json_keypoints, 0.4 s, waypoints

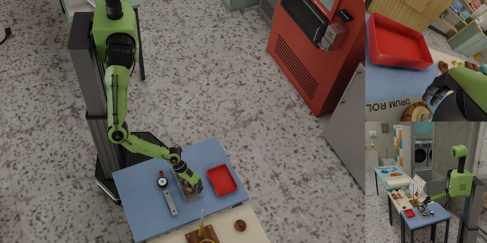R 365 -464 42, -9 -19 -98, 91 -42 0, 65, tips 15 8 124, 23 88 125, 6 88 125, -10 40 66. Base. Camera 302 -1341 1882, 1 57 -82, 100 -2 0
{"arm": {"points": [375.6, -441.5, 159.3, 326.2, -446.1, 42.1, 403.0, -481.7, 41.7], "thumb": [14.9, 8.1, 124.4], "index": [23.5, 87.7, 125.4], "middle": [6.2, 87.8, 125.2], "ring": [-9.9, 39.9, 65.6]}, "base": [0.0, 0.0, 0.000]}

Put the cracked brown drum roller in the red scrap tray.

{"arm": {"points": [375.3, -441.7, 151.6, 329.6, -448.8, 34.4, 399.7, -480.1, 34.1], "thumb": [15.0, 11.0, 124.4], "index": [23.5, 83.3, 125.4], "middle": [6.2, 83.4, 125.2], "ring": [-9.9, 39.9, 66.4]}, "base": [0.1, 0.0, 0.000]}
